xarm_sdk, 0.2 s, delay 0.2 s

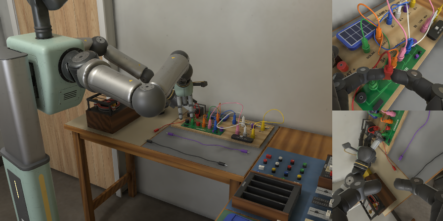R 478 -348 283, 55 44 -71, -48 -52 -70, 16, tips 0 -18 129, 23 102 130, 0 16 131, -23 102 129. L 711 -223 103, 60 -53 -59, -64 -76 4, 6, tips 0 13 128, 23 -78 145, 0 -11 131, -23 -77 145. Base. Camera -618 -1285 849, 66 63 -40, 68 -73 -3
right.set_servo_cartesian([478.0, -348.1, 282.9, -135.2, -4.4, -46.9])
right.set_gripper_position(108)
right.move_thumb(0.0, -17.6, 129.0)
right.move_index(23.0, 101.7, 130.0)
right.move_middle(0.0, 16.2, 130.8)
right.move_ring(-23.0, 102.4, 129.0)
left.set_servo_cartesian([710.9, -222.9, 103.0, 176.6, -53.4, -37.4])
left.set_gripper_position(41)
left.move_thumb(0.0, 13.2, 128.4)
left.move_index(23.0, -77.9, 144.7)
left.move_middle(0.0, -10.5, 130.5)
left.move_ring(-23.0, -77.2, 145.2)
base.move(0.0, 0.0, 0.0)

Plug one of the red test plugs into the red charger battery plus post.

right.set_servo_cartesian([477.6, -349.3, 283.0, -135.1, -4.3, -46.9])
right.set_gripper_position(105)
right.move_thumb(0.0, -17.7, 128.8)
right.move_index(23.0, 102.7, 129.4)
right.move_middle(0.0, 16.6, 131.2)
right.move_ring(-23.0, 102.4, 128.9)
left.set_servo_cartesian([734.8, -243.9, 86.5, 179.6, -58.4, -43.8])
left.set_gripper_position(0)
left.move_thumb(0.0, -0.8, 119.4)
left.move_index(23.0, -76.9, 145.7)
left.move_middle(0.0, 11.5, 116.5)
left.move_ring(-23.0, -76.6, 145.1)
base.move(-0.1, 0.1, 0.0)
